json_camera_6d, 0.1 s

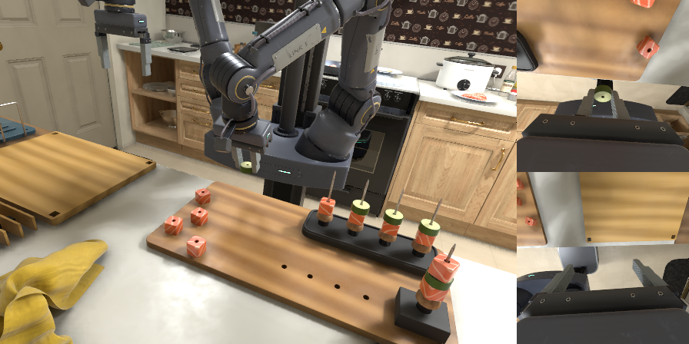R -325 -258 769, -9 88 47, -94 -24 26, 110. L -25 -18 711, 7 65 76, -91 -26 31, 30. Base. Camera 421, 9 -88 -46
{"right": {"position": [-0.325, -0.258, 0.769], "rotation": [-0.342, 0.411, -0.845, -0.935, -0.236, 0.264], "gripper": 0.110}, "left": {"position": [-0.025, -0.018, 0.711], "rotation": [-0.399, 0.716, -0.573, -0.914, -0.261, 0.311], "gripper": 0.030}, "base": [0.000, 0.000, 0.000]}

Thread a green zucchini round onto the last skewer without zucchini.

{"right": {"position": [-0.325, -0.258, 0.769], "rotation": [-0.342, 0.412, -0.845, -0.935, -0.238, 0.263], "gripper": 0.110}, "left": {"position": [0.018, -0.029, 0.676], "rotation": [-0.400, 0.718, -0.570, -0.913, -0.261, 0.313], "gripper": 0.029}, "base": [0.000, 0.000, 0.000]}
